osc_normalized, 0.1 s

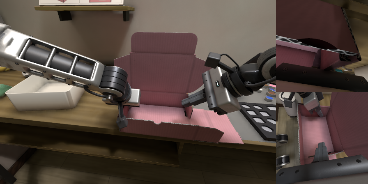R 445 -126 96, 37 58 -73, 91 -8 40, 0. L 512 68 27, 61 -5 -79, 8 100 0, 9. Base. Head 3 32. Camera 129 5 328, 85 5 -53, 6 -100 0

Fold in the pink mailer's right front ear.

[-0.122, -0.066, -0.003, 0.009, 0.043, 0.005, 1.00, 0.000, 0.000, 0.000, 0.000, 0.000, 0.000, 1.00, 0.000, 0.000, 0.000, 0.000, 0.000]
